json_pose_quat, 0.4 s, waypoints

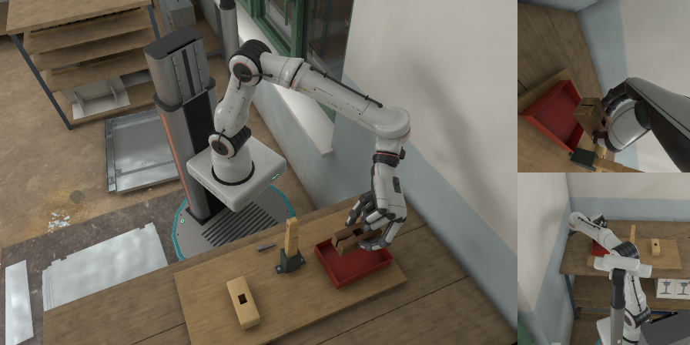R 634 -28 168, -22 -61 -76, 94 -35 2, 46, tips 22 31 176, 33 98 178, 9 98 178, -14 60 80, -31 60 72. Camera 812 -535 1031, -47 42 -78, 71 70 -4
{"arm": {"position": [0.634, -0.028, 0.168], "rotation": [0.202, 0.774, 0.532, -0.278], "gripper": 0.046, "thumb": [0.022, 0.031, 0.176], "index": [0.033, 0.098, 0.178], "middle": [0.009, 0.098, 0.178], "ring": [-0.014, 0.060, 0.080], "little": [-0.031, 0.060, 0.072]}}

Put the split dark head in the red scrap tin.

{"arm": {"position": [0.636, -0.025, 0.142], "rotation": [0.201, 0.774, 0.534, -0.275], "gripper": 0.032, "thumb": [0.023, 0.057, 0.170], "index": [0.032, 0.086, 0.175], "middle": [0.008, 0.086, 0.174], "ring": [-0.015, 0.061, 0.080], "little": [-0.030, 0.059, 0.073]}}
